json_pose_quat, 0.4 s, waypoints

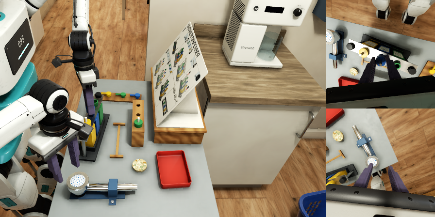R 314 -321 1014, 0 0 -100, -59 -81 0, 50. L 335 -13 969, 6 -15 -99, -34 93 -16, 32. Base. Camera 481 -770 1638, 13 75 -65, 99 -8 10
{"right": {"position": [0.314, -0.321, 1.014], "rotation": [0.001, 0.951, -0.310, 0.002], "gripper": 0.050}, "left": {"position": [0.335, -0.013, 0.969], "rotation": [0.015, -0.176, 0.981, -0.077], "gripper": 0.032}, "base": [0.000, 0.000, 0.000]}

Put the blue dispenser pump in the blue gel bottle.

{"right": {"position": [0.314, -0.321, 1.013], "rotation": [0.001, 0.951, -0.310, 0.001]}, "left": {"position": [0.337, -0.016, 0.965], "rotation": [-0.006, -0.549, 0.835, -0.026], "gripper": 0.022}}
